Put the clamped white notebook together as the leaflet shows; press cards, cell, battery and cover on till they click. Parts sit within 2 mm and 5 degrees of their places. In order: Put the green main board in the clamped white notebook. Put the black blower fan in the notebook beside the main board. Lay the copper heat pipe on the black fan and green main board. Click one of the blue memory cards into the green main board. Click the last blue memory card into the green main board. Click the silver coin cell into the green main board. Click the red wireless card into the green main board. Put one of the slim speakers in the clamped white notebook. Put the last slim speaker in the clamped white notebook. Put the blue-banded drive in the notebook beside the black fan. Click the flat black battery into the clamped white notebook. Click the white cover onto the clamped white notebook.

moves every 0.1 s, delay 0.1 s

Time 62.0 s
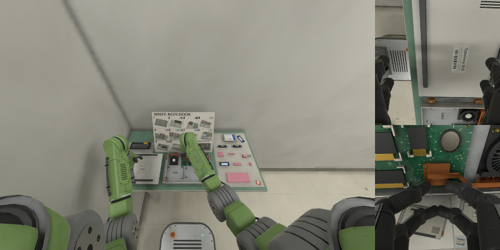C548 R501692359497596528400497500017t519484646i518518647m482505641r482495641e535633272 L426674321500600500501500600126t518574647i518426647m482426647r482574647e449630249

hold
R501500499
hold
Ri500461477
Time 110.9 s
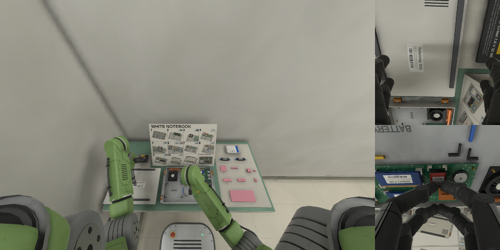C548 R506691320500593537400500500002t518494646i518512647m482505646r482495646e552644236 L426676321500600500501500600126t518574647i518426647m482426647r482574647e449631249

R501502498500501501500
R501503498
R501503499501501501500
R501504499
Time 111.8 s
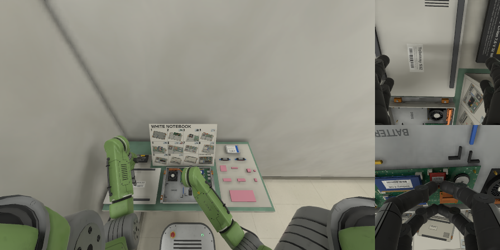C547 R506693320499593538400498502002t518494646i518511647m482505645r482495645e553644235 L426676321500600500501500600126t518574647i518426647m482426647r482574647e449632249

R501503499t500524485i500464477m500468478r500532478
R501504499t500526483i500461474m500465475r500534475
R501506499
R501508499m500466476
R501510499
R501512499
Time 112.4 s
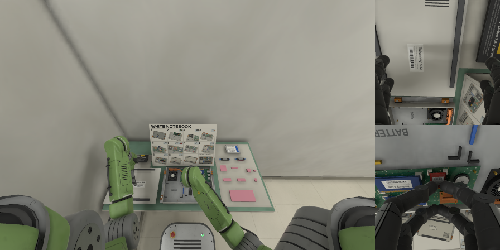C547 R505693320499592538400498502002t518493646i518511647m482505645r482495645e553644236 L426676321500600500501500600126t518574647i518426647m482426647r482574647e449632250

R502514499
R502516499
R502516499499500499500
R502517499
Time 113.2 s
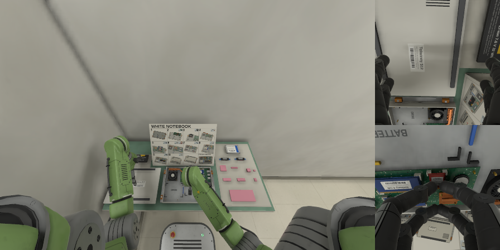C547 R505693321499593538400498502002t518493646i518511647m482505645r482495645e552644237 L426676321500600501501499600126t518574647i518426647m482426647r482574647e449632250

R502501499
hold
hold
hold
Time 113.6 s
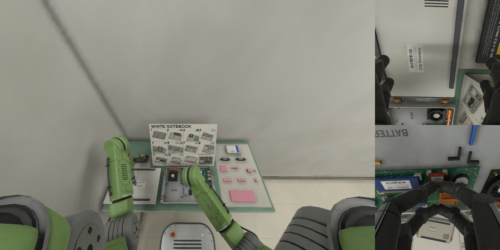C548 R506693320499593537400498502002t518493646i518511647m482505645r482495645e553644235 L426676321500600500501500600126t518574647i518426647m482426647r482574647e449631249

R502500499t500523487i500467479m500471480r500529480
R501499499t500504496i500487492m500492494r500508494
R501494499t500481500i500514499m500520501r500480501
R503489499t500472501i500524500m500530502r500470502
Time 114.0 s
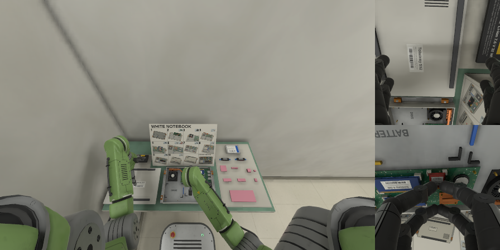C548 R506692319499593537400498502005t518490645i518511645m482507644r482493644e553644235 L426676321500600500501500600126t518574647i518426647m482426647r482574647e449631249

R514487501t500473501i500527501
R526488504499500500500t500487500i500516501
R540492507498500500500i500506500
R550497508498500499500
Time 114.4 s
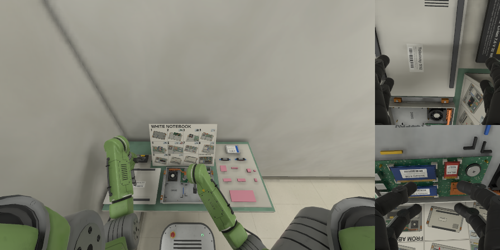C547 R516688321499593536400498501055t518464646i518535646m482534647r482466647e554643233 L426676321500600500501500600126t518574647i518426647m482426647r482574647e449631249

R554499509498500499500
R555500510t500501500
R555500510498500499500
R555500510
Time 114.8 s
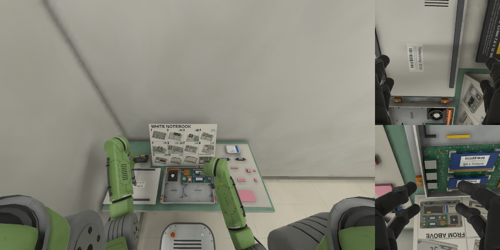C548 R540688326499594533400498501054t518465646i518535646m482535647r482465647e552643230 L426676321500600500501500600126t518574647i518426647m482426647r482574647e449631249

R555500513498500499500
R553500516498500499500
R549499524498499498500
R541499532497499498500
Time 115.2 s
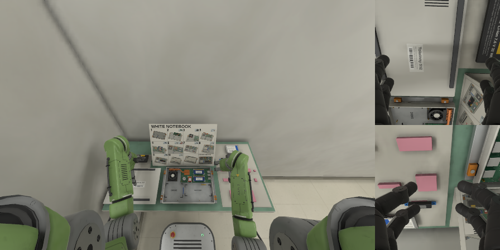C547 R562688333499595530400499500054t518465646i518535646m482535647r482465647e551643240 L426676321500600500501500600126t518574647i518426647m482426647r482574647e449631249

R525499540497500499500
R509500542498500499500
R500502537499500499500
R498504528
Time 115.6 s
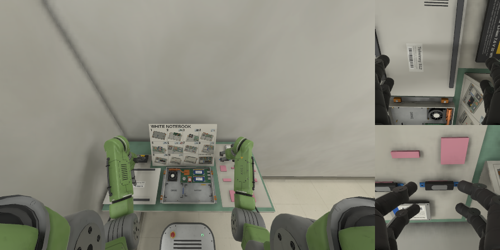C548 R569689350499597526400499499054t518465646i518535646m482535647r482465647e555640258 L426676321500600500501500600126t518574647i518426647m482426647r482574647e448631249

R498506515
R499507505500500499500
R499505500
R500502499
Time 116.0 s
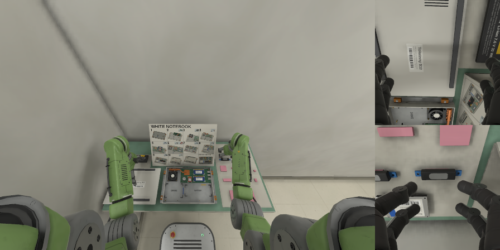C548 R568691354500597525400500500054t518465646i518535646m482535647r482465647e555640263 L426676321500600500501500600126t518574647i518426647m482426647r482574647e449631249

hold
R500500499
hold
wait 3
R500503499500501501500
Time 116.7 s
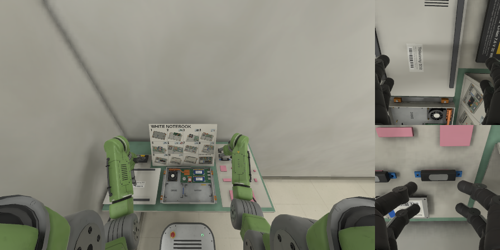C548 R568692354500597526400500500054t518465646i518535646m482535647r482465647e555640262 L426676321500600500501500600126t518574647i518426647m482426647r482574647e449631249

R499507500
R500508500
R500507500
R500505499
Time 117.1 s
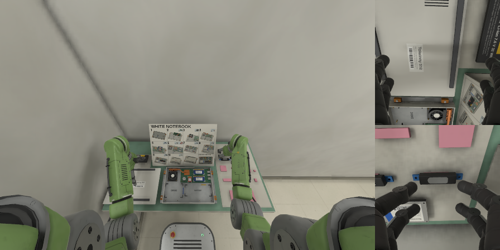C548 R568695354500597525400499501054t518465646i518535646m482535647r482465647e555640262 L426676321500600500501500600126t518574647i518426647m482426647r482574647e449631249

R500503499
R500502499
hold
hold
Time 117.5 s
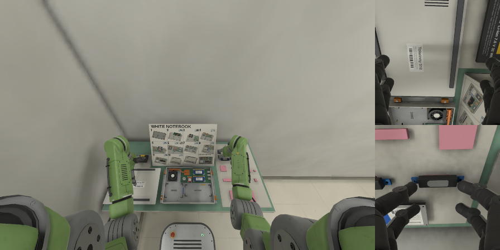C548 R568696354500597526400499500054t518465646i518535646m482535647r482465647e555640262 L426676321500600500501500600126t518574647i518426647m482426647r482574647e449631249

hold
Rt500505500i500495500m500494499r500506499
Rt500511500i500489500m500488499r500512499
Rt500512500i500488500m500488500r500512500
Rt500503499i500495499m500495499r500505499
Rt500511497i500482495m500484495r500517495
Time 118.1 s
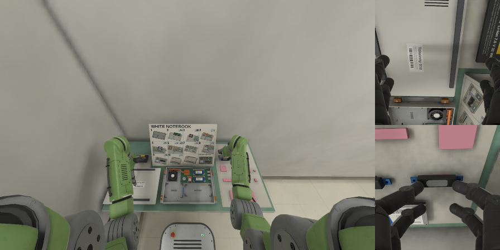C548 R568696355500597526400499500038t518474647i518528647m482524646r482476646e555640262 L426676321500600500501500600126t518574647i518426647m482426647r482574647e449631249

Rt500520492i500470488m500473488r500527488
Rt500525490i500465484m500471486r500529486
Ri500464484m500481491r500518491
R500496499t500525490m500488495r500512495
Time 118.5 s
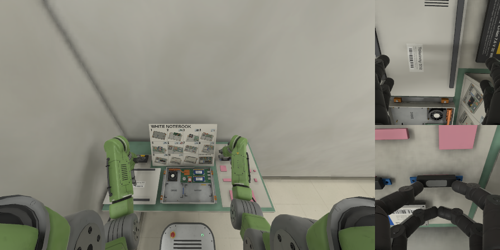C548 R568696354500597526400499500038t518474646i518527646m482505639r482495639e555640262 L426676321500600500501500600126t518574647i518426647m482426647r482574647e449631249

R500490499
R500482496r500512494
R501476490
R499479478t500526489i500462482m500486492r500514492
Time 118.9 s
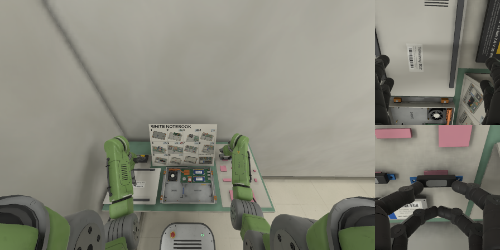C548 R568689352500597526400500501038t518474646i518527646m482505640r482495640e555640261 L426676320500600500501500600126t518574647i518426647m482426647r482574647e449631249

R493489462t500528488i500461481m500485491r500515491
R483497454
R471500456m500485492
R460500462
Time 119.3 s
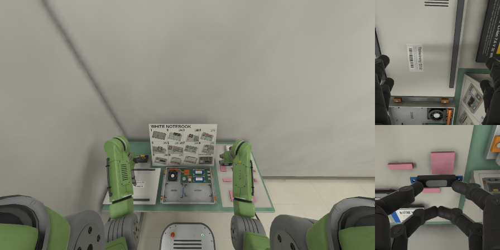C548 R561686336500597526400500501038t518474646i518528646m482505640r482495640e551642245 L426676321500600500501500600126t518574647i518426647m482426647r482574647e449631249

R454501468
R452501472
R452501473
R452500473
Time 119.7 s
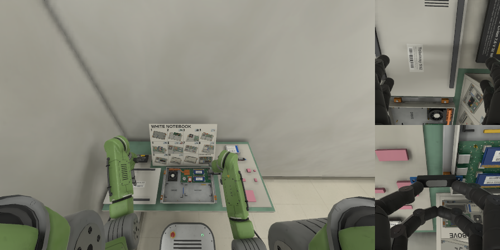C548 R541687323500597526400500501038t518474646i518528646m482505640r482495640e552642233 L426676321500600500501500600126t518574647i518426647m482426647r482574647e449631249

R451500473
R451500473500500501500
R451500473
R450500473
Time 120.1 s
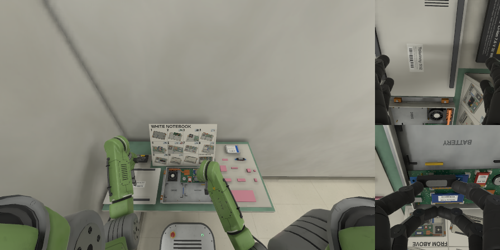C547 R520686312501596526400500501038t518474646i518528646m482505640r482495640e555642230 L426676321500600500501500600126t518574647i518426647m482426647r482574647e449632249

R450500473
R450501473
R451500473
R453500474
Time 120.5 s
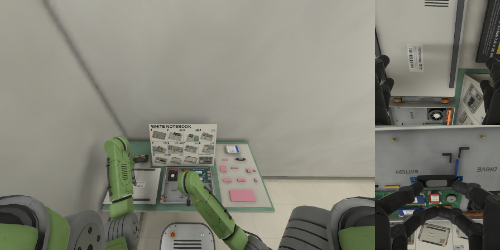C548 R499687301501596526400500501038t518474646i518528646m482505640r482495640e555643235 L426676321500600500501500600126t518574647i518426647m482426647r482574647e449631249

R456500476
R462501479
R470503484
R480506489
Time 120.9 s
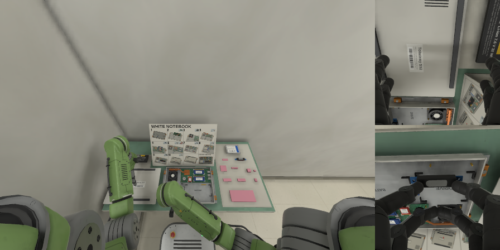C548 R482687293500596526400500501038t518474646i518528646m482505640r482495640e548643240 L426676321500600500501500600126t518574647i518426647m482426647r482574647e449631249

R491507494
R498506497
R500504499
hold
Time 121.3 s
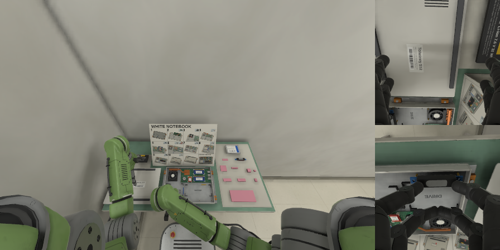C548 R479690291500597526400500501038t518474646i518528646m482505640r482495640e547644240 L426676321500600500501500600126t518574647i518426647m482426647r482574647e449631249

hold
hold
R501501499
R500503499
R500504499
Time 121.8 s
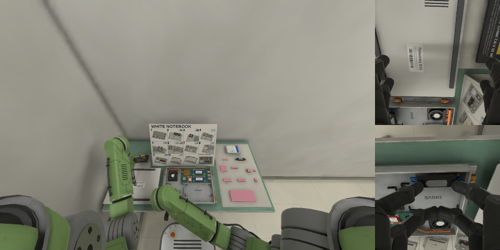C548 R479691291500597526400500501038t518474646i518528646m482505640r482495640e547644240 L426676321500600500501500600126t518574647i518426647m482426647r482574647e449631249

R500504499
R501504499
R501504499
R501504499
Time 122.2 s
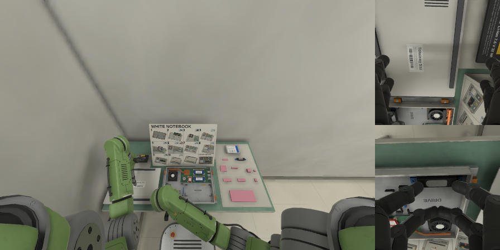C548 R479693291500597526400500501038t518474646i518528646m482505640r482495640e547644240 L426676321500600500501500600126t518574647i518426647m482426647r482574647e449631249

hold
R501501499
hold
hold
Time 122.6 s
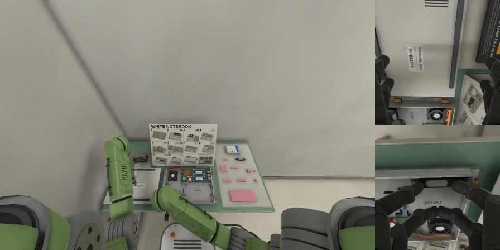C548 R479694291500597526400499501038t518474646i518528646m482505640r482495640e547644240 L426676321500600500501500600126t518574647i518426647m482426647r482574647e449631249

hold
Rt500524490i500464484m500489494r500511494
R501499499t500512496i500480493m500504502r500496502
R501498499t500497500i500500499m500523506r500477506
R501497499t500491500i500507500m500529506r500471506
R501493499t500490501i500509501m500524505
R503489500t500493501i500508501
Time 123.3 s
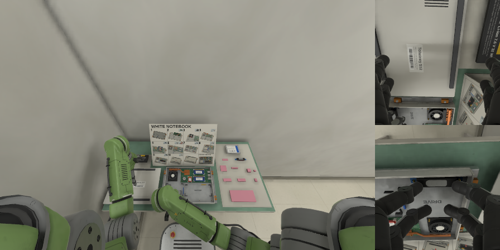C548 R480693291500597526400500501046t518469646i518530646m482527646r482473646e547644240 L426676321500600500501500600126t518574647i518426647m482426647r482574647e449631249

R512487505t500498500i500503500
R523488512
R536493519
R545497524
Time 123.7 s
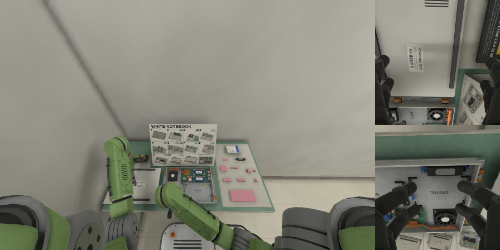C548 R486688295499597526400499501055t518465646i518535647m482535647r482465646e551643238 L426676321500600500501500600126t518574647i518426647m482426647r482574647e449631249

R549500525
R550500526
R550500526e505496486
R549500526e500496489
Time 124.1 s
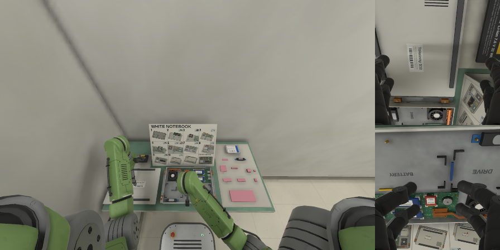C548 R507688307499597525400499501055t518465646i518535647m482535647r482465646e555643232 L426676321500600500501500600126t518574647i518426647m482426647r482574647e449631249

R549500526e496498494
R550500526
R550500527
R550500527
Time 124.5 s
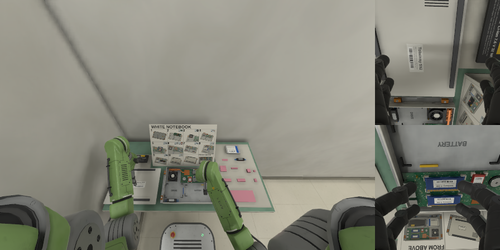C547 R529689318499597525400499500055t518465646i518535647m482535647r482465646e553643231 L426677321500600500501500600126t518574647i518426647m482426647r482574647e449632249

R549499526
R550499527
R550500527
R549500527
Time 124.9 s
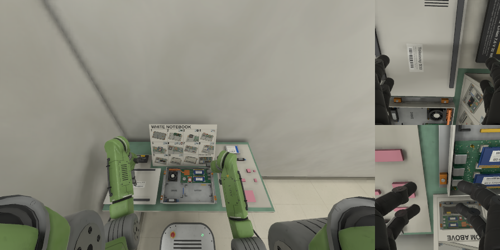C548 R550689330499597526400498501055t518465646i518535647m482535647r482465646e551643240 L426677321500600500501500600126t518574647i518426647m482426647r482574647e449632249

R550499527
R550499527
R550499526
R549499526
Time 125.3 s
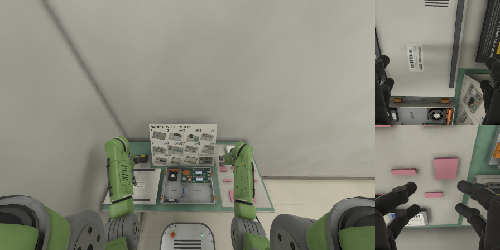C548 R572689341499597526400499500055t518465646i518535647m482535647r482465646e555642253 L426677321500600500501500600126t518574647i518426647m482426647r482574647e449632249

R545499524
R541499522
R533501518
R525504513
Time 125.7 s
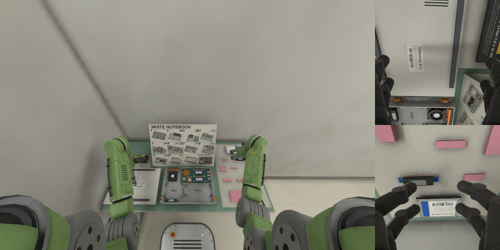C548 R590689351499597526400499501055t518465646i518535647m482535647r482465646e563638266 L426677321500600500501500600126t518574647i518426647m482426647r482574647e449632249

R514507507
R505507502500500499500
R501505499
R500502499
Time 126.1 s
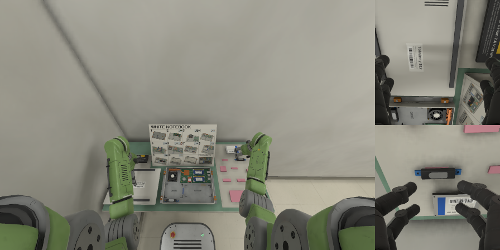C548 R596692354499597525400499501055t518465646i518535647m482535647r482465646e564637268 L426677320500600500501500600126t518574647i518426647m482426647r482574647e448632249

hold
hold
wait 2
R499499499
R498499499
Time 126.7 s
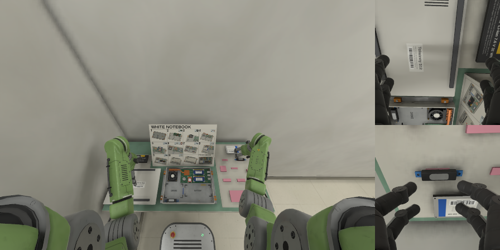C548 R596693354500597525400500501055t518465646i518535647m482535647r482465646e564637268 L426677321500600500501500600126t518574647i518426647m482426647r482574647e449632249

hold
hold
hold
R500503500e500508500 Le499505502
R499507500e500508500
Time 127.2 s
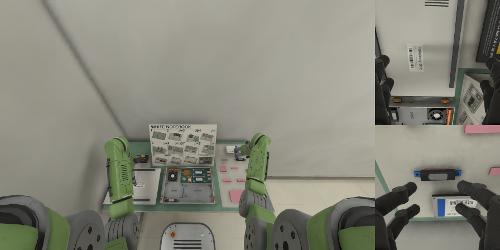C548 R596692355500597526400500501055t518465646i518535647m482535647r482465646e564638268 L426676321500600500501500600126t518574647i518426647m482426647r482574647e449632249

R499507499
R500505499501500499500
R500506499
R500504499
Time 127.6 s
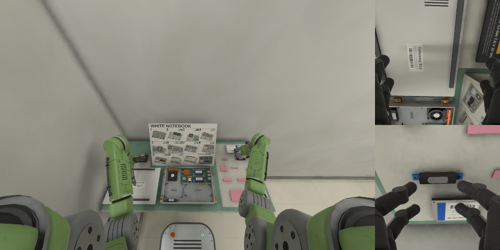C548 R596694355501597526400500501055t518465646i518535647m482535647r482465646e564638268 L426675321500600500501500600126t518574647i518426647m482426647r482574647e448631249

R500502499
hold
hold
hold
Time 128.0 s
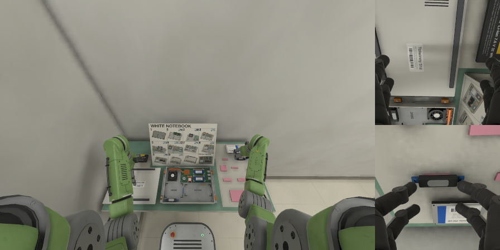C548 R596695355501597526400500501055t518465646i518535647m482535647r482465646e564638268 L426675321500600500501500600126t518574647i518426647m482426647r482574647e448631249

Rt500505500i500494500m500494499r500505500
Rt500511500i500489500m500488499r500511500
Rt500512500i500488500m500488500r500511501
Rt500503499i500495499m500495499r500504499
Rt500511497i500482495m500484495r500516495
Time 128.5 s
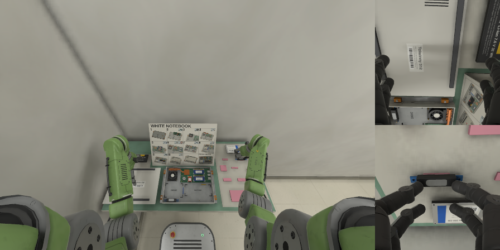C548 R596695355501596526400500501038t518473647i518527647m482524646r482475646e564638268 L426675321500600500501500600126t518574647i518426647m482426647r482574647e449631249

Rt500521492i500468487m500471488r500529488
Rt500529488i500459480m500465482r500535483
Rm500477487r500523488
R499496499m500485492r500515492
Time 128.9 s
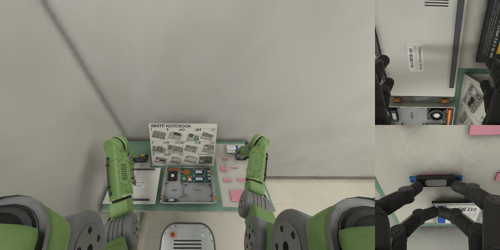C548 R596695355501597526400500501038t518473646i518527647m482504639r482494639e564638268 L426675321500600500501500600126t518574647i518426647m482426647r482574647e449631249

R499491499
R498484498
R495477495
R486478489
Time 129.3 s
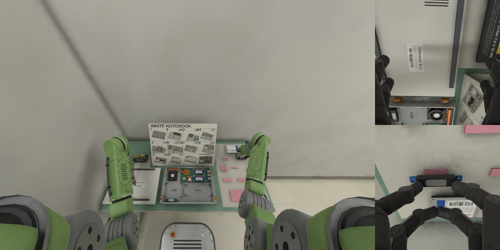C548 R595689354501596526400501501038t518473646i518527647m482505639r482494639e563638267 L426675321500600500501500600126t518574647i518426647m482426647r482574647e448631249

R472488479
R462496472
R458499469
R458500468
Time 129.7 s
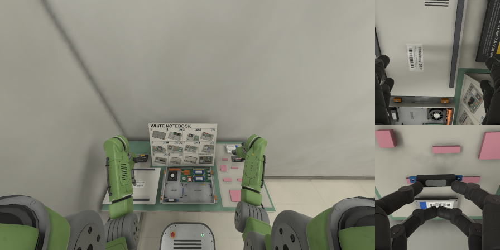C548 R580685344501596527400501501038t518473646i518527647m482505639r482494639e556641255 L426675321500600500501500600126t518574647i518426647m482426647r482574647e449631249

R459501467499500501500
R460500467
R461500466
R462501464
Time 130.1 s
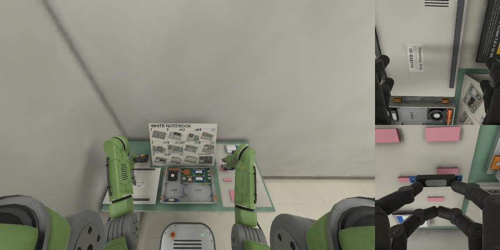C548 R563685330501597526400501501038t518473646i518527647m482505639r482494639e551643239 L426675321500600500501500600126t518574647i518426647m482426647r482574647e449631249

R463501463
R464500462
R465500461
R465501460
